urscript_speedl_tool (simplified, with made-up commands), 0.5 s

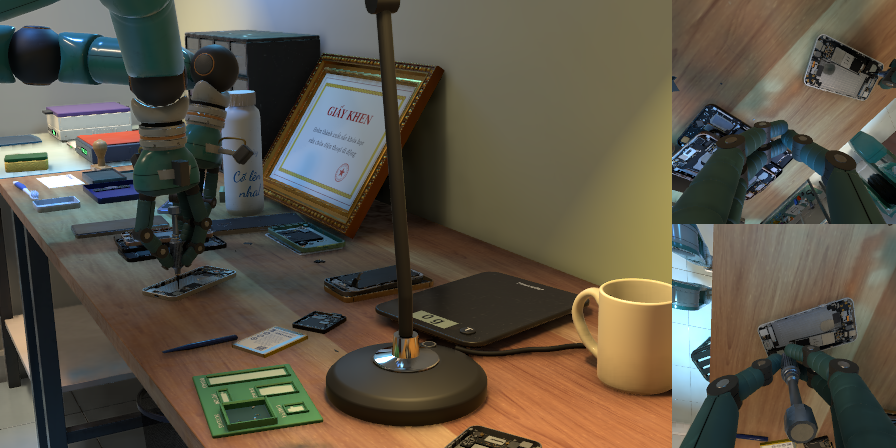R -224 338 1180, 1 100 1, 75 -1 67, 3, tips 0 -9 145, 12 9 146, -12 13 145. L -232 335 1341, -20 95 -23, -33 -29 -90, 0, tips 0 6 145, 12 -4 146, -12 -3 146. Base. Camera 391, -1 25 97, 100 2 0

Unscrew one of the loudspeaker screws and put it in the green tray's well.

right: speedl(in_tool([0.002, -0.001, -0.007, 0.00, 0.00, 0.00]), a=5)
right: rq_move(255)
right: set_thumb([0.000, -0.005, 0.004])
right: set_index([0.000, 0.004, 0.002])
right: set_middle([0.000, 0.002, 0.002])
left: speedl(in_tool([0.000, 0.000, 0.000, 0.00, 0.00, 0.00]), a=5)
left: rq_move(255)
left: set_thumb([0.000, 0.000, 0.000])
left: set_index([0.000, 0.000, 0.000])
left: set_middle([0.000, 0.000, 0.000])
set_base([0.000, 0.000, 0.000])
